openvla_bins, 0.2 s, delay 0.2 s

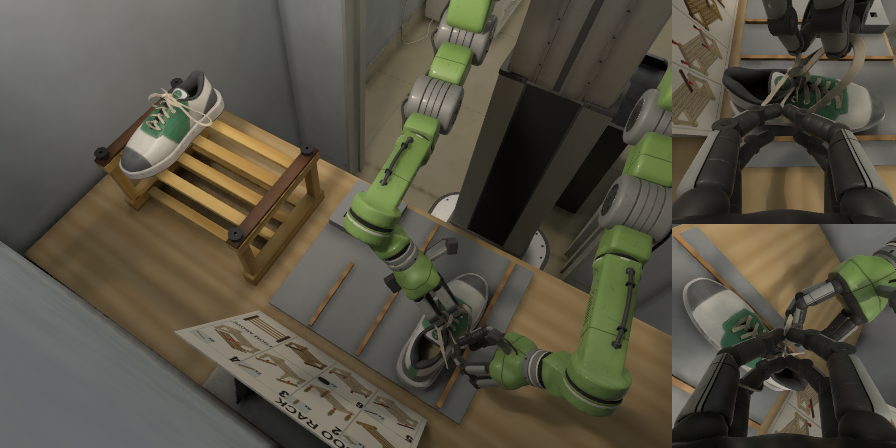R 205 162 890, 59 68 44, 9 48 -87, 0, tips 18 -4 144, 18 10 144, -18 6 145, -18 -5 142. L 245 239 909, -51 5 86, 57 -73 38, 0, tips 18 5 144, 18 -9 144, -18 -19 146, -18 19 147. Base. Camera 1024, -4 -49 -87

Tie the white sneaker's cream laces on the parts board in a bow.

128 128 128 128 128 128 0 128 128 128 128 128 128 128 128 128 128 128 128 126 125 130 127 127 127 0 128 128 128 128 128 128 128 128 128 128 128 128 128 128 128
